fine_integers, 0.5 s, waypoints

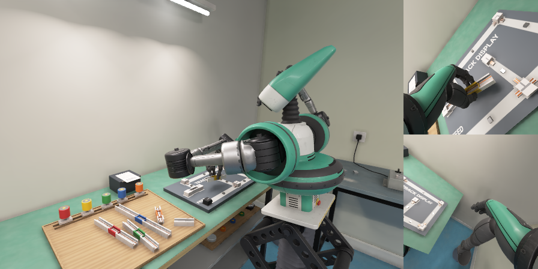R 328 -400 1266, 0 0 -100, 100 0 0, 96, tips 15 -12 123, 21 106 124, 4 106 125, -13 107 122, -28 104 102. L 407 -26 897, -12 8 -99, -97 22 14, 17, tips 15 -32 123, 24 -64 125, 6 -64 125, -10 -43 56, -22 -42 51. Base. Camera -231 833 1351, 64 -74 -21, -75 -66 3
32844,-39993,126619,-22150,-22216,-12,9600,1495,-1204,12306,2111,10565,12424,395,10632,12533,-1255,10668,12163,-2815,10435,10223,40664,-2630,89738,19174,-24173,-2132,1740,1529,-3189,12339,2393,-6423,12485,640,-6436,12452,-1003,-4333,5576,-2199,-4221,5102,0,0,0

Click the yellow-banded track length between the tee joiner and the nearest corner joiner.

32847,-39989,126636,-22147,-22217,-26,9600,1492,-1200,12307,2112,10562,12425,393,10631,12533,-1256,10665,12164,-2815,10434,10224,34928,-17693,89784,21073,-22171,-2398,281,1930,-6290,10939,2093,-4822,11985,540,-4835,11652,-1013,-4356,5551,-2162,-4226,5116,2,8,2
